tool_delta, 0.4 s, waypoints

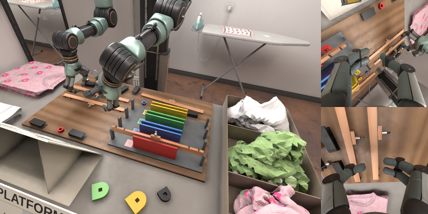R -369 492 692, 0 100 0, -29 0 -96, 36, tips 0 -27 130, 12 26 131, -12 26 131. L -178 383 479, -38 84 40, -57 -55 61, 23, tips 0 21 145, 12 -20 147, -12 -20 146. Base. Camera 1397, 4 64 76, 100 -6 0

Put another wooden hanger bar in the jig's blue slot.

R502500576500501500501t500500500i500500500m500499499 L500501500500500500501t500499500i500500500m500500500 B500500500
